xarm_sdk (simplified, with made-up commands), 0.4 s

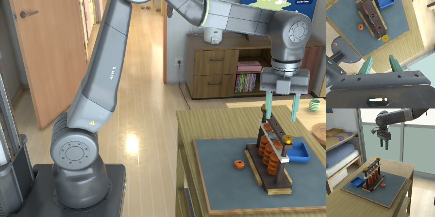R 598 32 1094, 7 -8 -99, 92 -38 10, 50. Base. Camera 285 -685 1534, 1 86 -51, 100 -1 0
arm.set_servo_cartesian([597.6, 31.7, 1094.4, 174.4, 2.5, 67.4])
arm.set_gripper_position(388)
base.move(0.0, 0.0, 0.0)

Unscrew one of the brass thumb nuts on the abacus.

arm.set_servo_cartesian([622.6, 50.1, 1091.2, 179.2, 0.0, 28.9])
base.move(-0.2, 0.0, 0.0)
